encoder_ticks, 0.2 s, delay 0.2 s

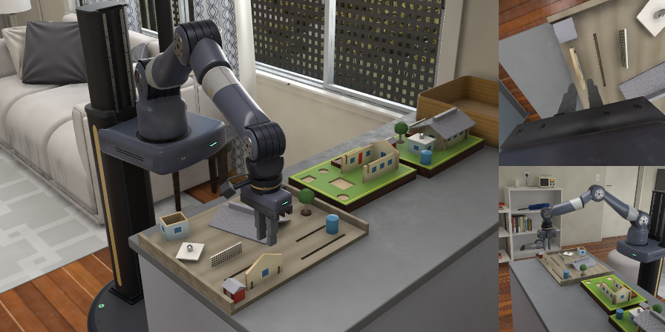R joints 23 67 40 0 74 76, 646 -244 118, -1 1 -100, -99 15 1, 22. Torso joints 544. Base. Camera 1328 -1075 822, -59 68 -44, 77 64 -3
2307,2810,2504,2051,2885,2913,22,544,0,0,2048

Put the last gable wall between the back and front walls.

2318,2829,2486,2049,2879,2906,22,544,0,0,2048
